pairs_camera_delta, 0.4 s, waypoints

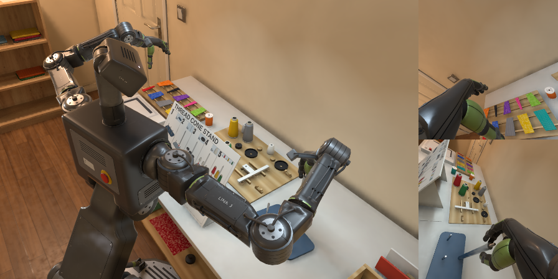R 305 126 1104, -3 79 61, 1 -61 79, 22, tips 15 28 124, 23 65 125, 6 65 125, -10 40 66, -21 40 59. L -226 -361 1564, 15 64 75, -63 65 -43, 96, tips 15 12 123, 21 -106 124, 4 -106 125, -13 -107 122, -28 -104 102. Base. Camera 1008, 2 -79 -61

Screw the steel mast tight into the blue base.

R: position x=-1 y=+0 z=+0 rotation rx=+1.4 ry=-35.8 rz=-27.9 grip=-8 thumb thumb_x=+0 thumb_y=+5 thumb_z=+0 index index_x=+0 index_y=-4 index_z=+0 middle middle_x=+0 middle_y=-4 middle_z=+0 ring ring_x=+0 ring_y=+0 ring_z=+0 little little_x=-1 little_y=+0 little_z=-1 | L: position x=+0 y=+0 z=+0 | base forward=+0 left=+0 turn_left=+0.0
